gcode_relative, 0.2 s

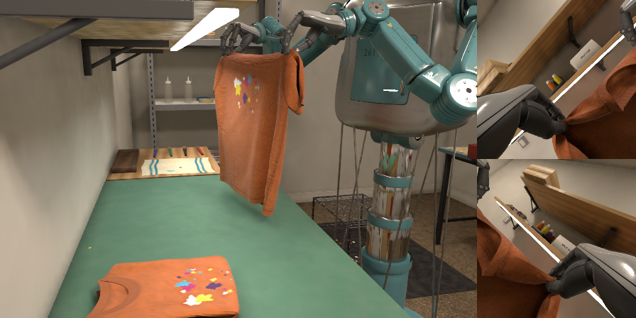R 472 -274 445, 65 11 -75, 74 12 66, 0, tips 16 36 125, 22 51 126, 4 51 125. L 489 10 445, 63 -20 -75, -71 24 -66, 0, tips 16 -37 125, 21 -52 126, 5 -49 125. Base. Camera 1118 724 414, -55 -80 -24, -83 56 0

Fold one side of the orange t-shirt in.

T1 G91 G1 X0.1 Y-2.4 Z12.1 A0.2 B-1.1 C0.4 S0.0
T2 G91 G1 X-2.2 Y-0.9 Z11.5 A-0.7 B-0.4 C0.2 S0.0
